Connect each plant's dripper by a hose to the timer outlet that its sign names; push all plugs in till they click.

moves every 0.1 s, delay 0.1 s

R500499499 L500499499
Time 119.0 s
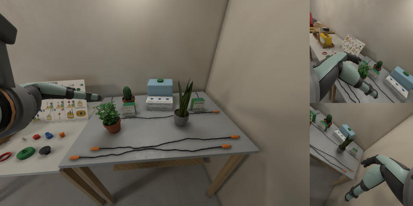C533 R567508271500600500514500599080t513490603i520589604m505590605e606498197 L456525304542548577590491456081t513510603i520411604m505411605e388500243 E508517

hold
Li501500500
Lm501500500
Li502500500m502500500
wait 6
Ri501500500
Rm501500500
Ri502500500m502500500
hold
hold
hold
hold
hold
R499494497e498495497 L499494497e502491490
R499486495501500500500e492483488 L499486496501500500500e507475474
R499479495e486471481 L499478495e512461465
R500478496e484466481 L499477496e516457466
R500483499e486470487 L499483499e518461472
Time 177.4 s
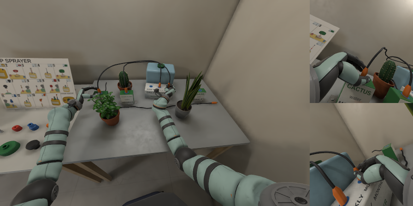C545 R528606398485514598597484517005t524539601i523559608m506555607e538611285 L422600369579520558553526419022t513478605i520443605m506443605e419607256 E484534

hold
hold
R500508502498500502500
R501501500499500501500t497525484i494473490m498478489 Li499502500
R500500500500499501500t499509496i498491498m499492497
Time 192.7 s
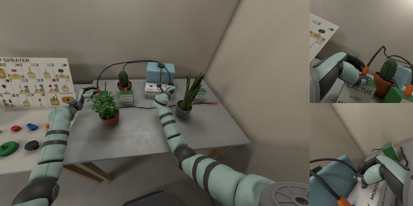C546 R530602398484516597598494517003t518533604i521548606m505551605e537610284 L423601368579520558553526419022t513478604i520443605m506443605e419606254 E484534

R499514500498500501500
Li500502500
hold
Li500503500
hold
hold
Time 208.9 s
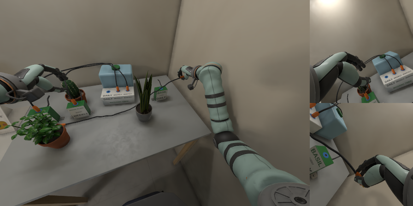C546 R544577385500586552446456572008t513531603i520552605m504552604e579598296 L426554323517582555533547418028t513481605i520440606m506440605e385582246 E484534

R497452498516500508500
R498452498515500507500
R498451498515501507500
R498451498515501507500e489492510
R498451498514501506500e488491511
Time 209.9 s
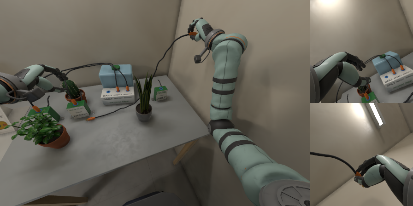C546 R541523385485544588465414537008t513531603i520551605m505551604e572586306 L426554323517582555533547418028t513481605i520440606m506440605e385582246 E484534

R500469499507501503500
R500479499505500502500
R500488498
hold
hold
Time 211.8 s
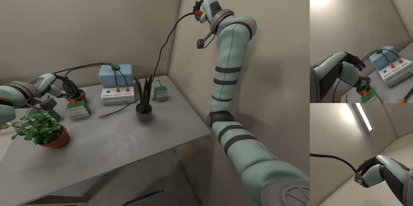C546 R541509386484533593470409527008t513531603i520551605m505551604e570580310 L425566326512585551522548415028t513481605i520440606m506440605e386588242 E484534

L512546515498499509500
L517544516496495510500
L520538516493492510500
L519531515490491509500
L514522514487493507500
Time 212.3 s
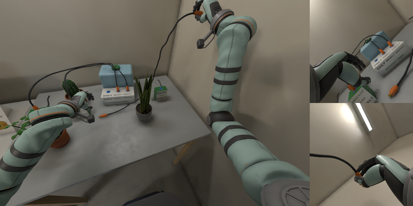C546 R541508386484533593470409527008t513531603i520551605m505551604e570580310 L431592336494589545518546413028t513481605i520440606m506440605e397599244 E484534

L508514513484495505500
L503509511483497503500
L500509509483498502500
L499514506484498502500
L498519504487499503500
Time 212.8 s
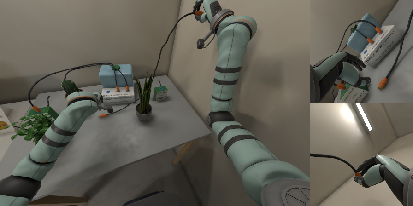C546 R541509385484533593470409527008t513531603i520551605m505551604e570580310 L435602342482597516522520405028t513481605i520440606m506440605e410598258 E484534

L498519503491500503500
L499517501495500502500
L499509499498500501500
hold
hold
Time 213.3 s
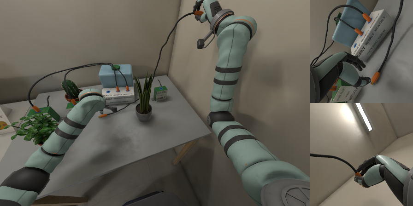C546 R541509385484533593470409527008t513531603i520551605m505551604e570580310 L434612343478598500523505403028t513481605i520440606m506440605e413597260 E484534

hold
L500499499
L500500499
L501506500
L503514501500501499500
L503520500500502499500
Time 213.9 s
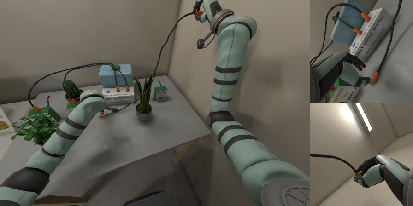C546 R541509385484533593470409527008t513531603i520551605m505551604e570580310 L435614344478598500522505403028t513481605i520440606m506440605e413597260 E484534

L500522500
L499518500
L499512499
L499505498
hold
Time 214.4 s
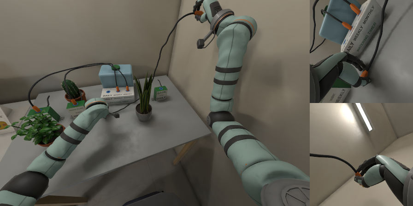C546 R541509385484533593470409527008t513531603i520551605m505551604e570580310 L435624344479598501521505402028t513481604i520440606m506440605e413600258 E484534

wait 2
Lt500497500i500504500m500504500
L499499499t500495499i500503499m500502500
Lt501487497i499506498m499505498
Lt502480494i499509497m499508497
Lt502480493i499510498m499509497
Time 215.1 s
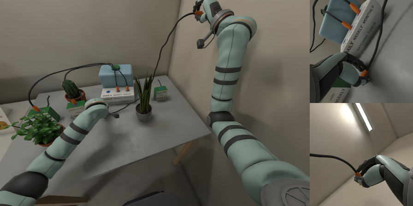C546 R541509386484533593470409527008t513531603i520551605m505551604e570580310 L434624344479598501521505402019t513476604i520444605m505443604e413600257 E484534

Lt501489497i499507499m500505499
Lt501489496m500505498
Lt501487496i499508498m500506498
Lt501486495i499509498m500507498
Li499509497
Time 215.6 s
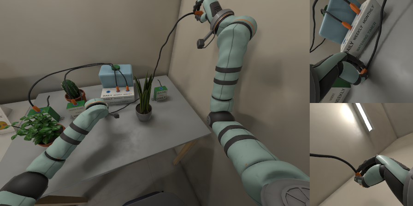C546 R541508385484533593470409527008t513531603i520551605m505551604e570580310 L435624344479598501521505402010t513469603i520447605m505447603e413600257 E484534

Lt502484494i499510497m500508498
Lm500509497
Lt502483493i498511497
Lt502482492m499509496
L499499498
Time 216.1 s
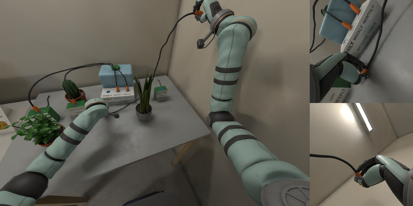C546 R541509385484533593470409527008t513531603i520551605m505551604e570580310 L434624344479598501521505402009t513469603i520448605m506448604e413600257 E484534

L499498496e496497501
L499496495e496498500
R499498498
hold
hold
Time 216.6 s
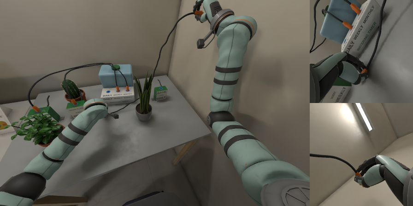C546 R541508385484533593470409527008t513531603i520551605m505551604e570580310 L434623343479598501521505402009t513469603i519448605m505448604e412599257 E484534

hold
R499495500499500503500 L499488498502498498500
R499492503497500506500 L498476498505496496500
R501491503494500509500e484492506 L496465498507493494500
R503490502492500512500 L494457498508491493500
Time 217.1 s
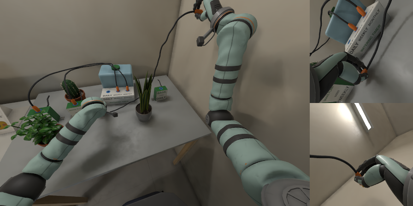C546 R540507386483534592474408529008t513531603i520551605m505551604e568579311 L434619343482598504524508403009t513469603i519448605m505448604e411599257 E484534

R505491500491500513500 L492455498509488493500
R507493498490500513500 L491456499508487493500
R509495496490501513500 L490458499507486493500e507492512
R509497495490501513500 L490460500507486493500
R509499494489501513500 L490461501506486494500
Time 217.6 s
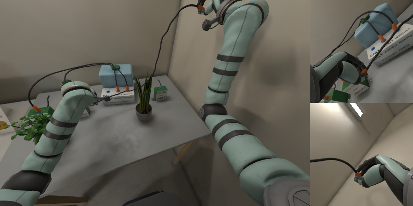C546 R543504387473545585496411545008t513531603i520551605m505551604e560574314 L430595343494598516547517413009t513469603i519448605m505448604e414597260 E484534

R508501493489501513500 L491462502505485493500
R507503494489501512500 L493464504506485492500
R506504494489501512500 L494465505506486492500
R503506495489500512500 L496466506506487491500e512481517
R500508496489500512500 L497467508506488491500
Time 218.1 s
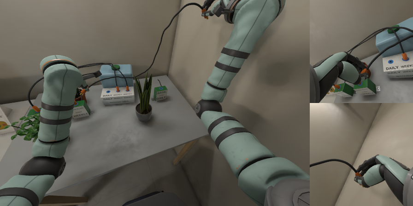C546 R547507384462554575518424563008t513531603i520551605m505551604e554570315 L425575346503596526571517432009t513469603i519448605m505448604e424591270 E484534

R498512497489500511500 L499469509507489490500
R496515497490500511500 L501471511508490489500
R492518498490500512500 L502474512510490490500
R489522500491500511500 L504479513511491490500
R486527500492500511500 L504485515512492490500e492491503
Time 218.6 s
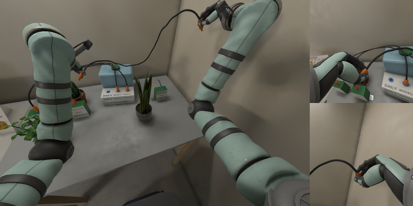C546 R545515383448557564532444577008t513531603i520551605m505551604e546571314 L426559353514590541586509450009t513469603i519448605m505448604e430581277 E484534

R484532501494500511500 L505491516513494491500e486496499
R482536501496500511500e494532484 L505499515515495493500
R480539501497500511500e509539481 L506506515516496495500
R479542501499499510500e516541478 L505513515517497497500
R480544501500499510500e520540474 L505519514517497498500
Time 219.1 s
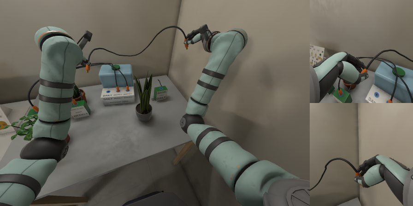C546 R536535384437552558543461582008t513531603i520551605m505551604e543587306 L429557363521573565593506463009t513469603i519448605m505448604e426581277 E484534

R480544501501500510500e523537473 L504524512517498499500
R480544500502500509500e521533472 L504527511517498500500
R480545500502500509500e516528472 L503530511517498501500
R482546501501500509500e514524474 L503532510517497501500
R483546500501500509500e513520476 L502535508516497499500
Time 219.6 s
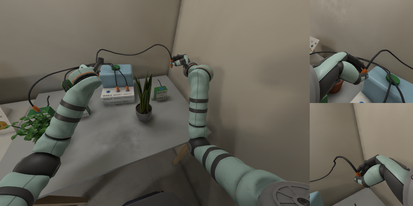C546 R524560385429538559549468581008t513531603i520551605m505551604e553606291 L431570371518549585594516471009t513469603i519448605m505448604e420591268 E484534

R485546500500500510500e510516478 L502537507516497498500
R489542500499500510500e509512482 L502536505515496498500e516517490
R492537500499500509500e506509486 L501534503512496497500e524517492
R496527499499500507500e502506490 L502526501509496497500
R498517499498499505500e503503495 L501517499506497498500
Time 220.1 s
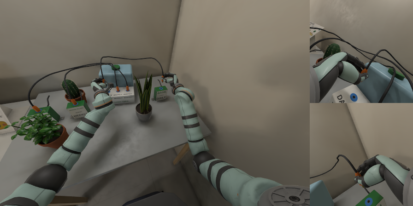C546 R517585386423525559555478581008t513531603i520551605m505551604e559615279 L432590376512523597597519483009t513469603i519448605m505448604e426601262 E484534

R500508499499499503500e504500499 L500508499
R500501499e502499501 L499501499501499499500
Re500499502
L500498498500500500500
hold
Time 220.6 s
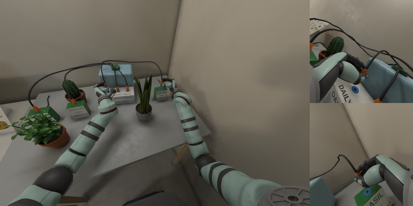C546 R516590386422522558555482581008t513531603i520551605m505551604e560616278 L432595376510517598598518487009t513469603i519448605m505448604e428603261 E484534

L499498499
hold
R500497499
hold
hold
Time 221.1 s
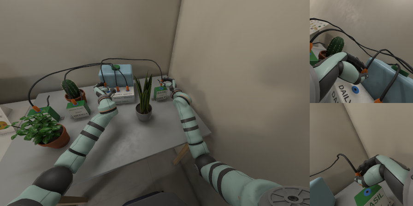C546 R516590386422522558555482581008t513531603i520551605m505551604e560616278 L432595376510517598598518487009t513469603i519448605m505448604e428603261 E484534

hold
hold
hold
hold
R500502499 L501502498
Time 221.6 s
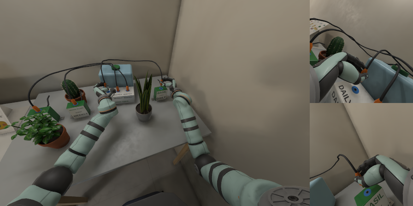C546 R516590386422522558555482581008t513531603i520551605m505551604e560616278 L432595376510517598598518487009t513469603i519448605m505448604e428603261 E484534

R501506499501500499500 L501506498500500501500
R501507498 L501506499
R501505498501500500500 L501504499500500501500
hold
R500499499 L500499498
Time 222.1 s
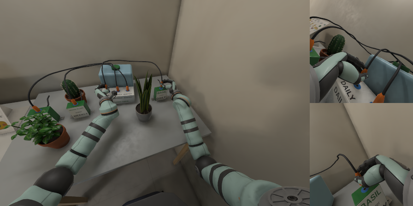C546 R517593386422522558555480581008t513531603i520551605m505551604e560617276 L433598376510518598597519487009t513469603i519448605m505448604e429603261 E484534

hold
hold
hold
L500498499
hold
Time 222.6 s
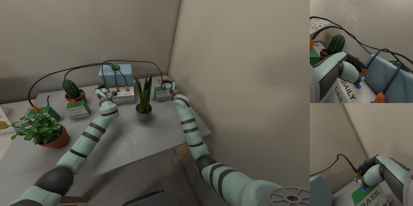C546 R517593386422522558555480581008t513531603i520551605m505551604e560617276 L433598376510518598597519487009t513469603i519448605m505448604e429603260 E484534

hold
hold
R500500498 L500499499
R500502498 L500501500
R500503499 L499502501
R499502501 L498502501
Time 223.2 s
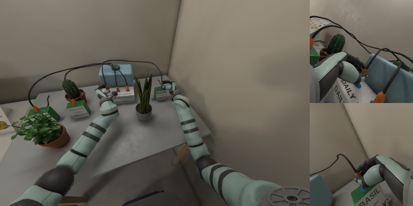C546 R517594386422522558555480581008t513531603i520551605m505551604e560617276 L433599377510518598597519487009t513469603i519448605m505448604e429603261 E484534

R499502502 L498502501
R499502501 L498502500
R500503500 L499502499
R500504499 L500503499
L500503499
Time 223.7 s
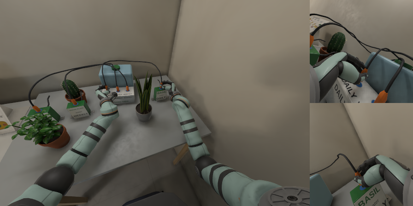C546 R517596387422522558555480581008t514531603i520552605m505551604e560617277 L432601378510517598597519487009t514469603i519447606m505448604e429603262 E484534

hold
hold
hold
hold
hold
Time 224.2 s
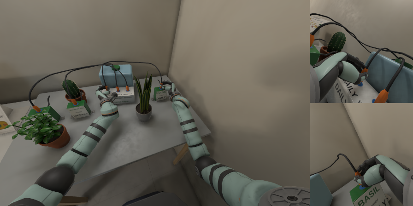C546 R517596387422522559555480581008t515531603i520552605m505551604e560617277 L432602378510517598597520487009t515469603i520447606m505448604e429603262 E484534

R500503500
R500504500
R499504499
hold
hold
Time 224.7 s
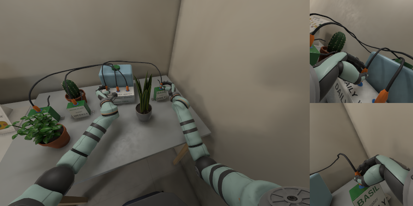C546 R516597387422522559555480581008t515531603i520552605m505551604e560617276 L432602378510517598597520487009t515469603i520447606m505448604e429603262 E484534

R500502500
hold
R499503500 L501502499
L501504499
R499504499 L501505499e505502499
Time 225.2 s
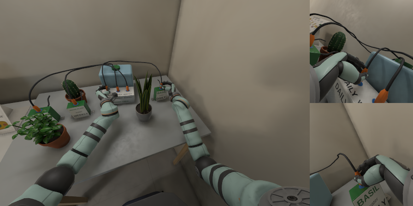C546 R517597387422521559555480581008t515531603i520552605m505551604e560617277 L432602378510517598597520487009t515469603i520447606m505448604e429603262 E484534

R499505500 L501506500e507502499
R499505500 L501505500
hold
hold
hold
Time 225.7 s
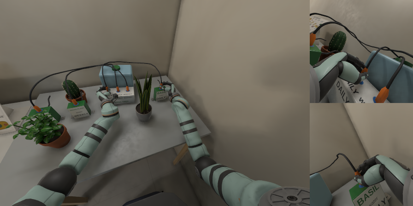C546 R516598387422521559555479581008t516532603i521553605m505551604e560617277 L432603378509517598597520487009t515468603i520447606m505447604e431604262 E484534

R499506501t502528485i497482493m499484493 L500505501t502473485i497519492m500515493
R499508501t503535478i496478490m499480490 L501507501t503466479i496523490m499519491
R498509500t503535477i495477489 L502508501t503466478i496524489m499519490e507503499
R498509500m501480489 L501508501t502466478m497520490e509503499
R498510501i495475489 L500509502t502465477e508502499
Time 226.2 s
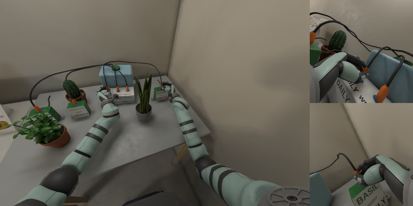C546 R516599388422521559555479581006t518534602i522554606m505552605e559617277 L433604378509517598597520487007t517467602i522447606m507447605e432604263 E484534

R497510501t501534477m498478488 L501511502i494525489m499521489e507502500
R496511501 L501512502e507503499
R496512502 L502512502e507502499
Le505501499
hold
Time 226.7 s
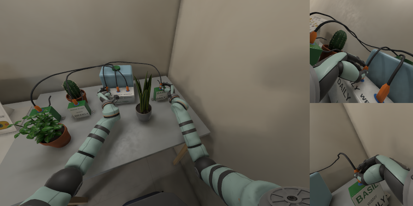C545 R516600388422520559555478580005t520537602i522556607m506553606e559618278 L432605379509516598597521487006t519463602i523443607m503446605e435605263 E484534

hold
R496512502t500532477i494471487m498476487 L501508504
R496514502
R496515502
R496516502t499532477
R496516502
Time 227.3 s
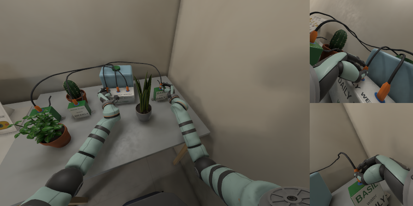C545 R516600389422520559555478580005t521538601i523557607m505553606e559618278 L432606379509516598597521488006t519463602i523443607m503446605e435605263 E484534

R496517502
hold
hold
hold
R494517503
R493517504
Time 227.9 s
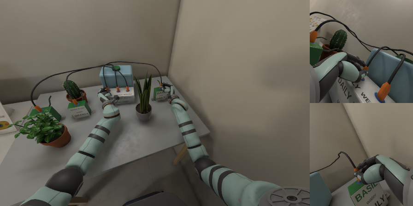C545 R516601388422520559555478580004t522539601i523559607m505554606e559618278 L432606379509516598597521488006t519463602i523443607m503446605e435605263 E484534

R494517505
R495517505 L501508504
R497517505
hold
R497516505
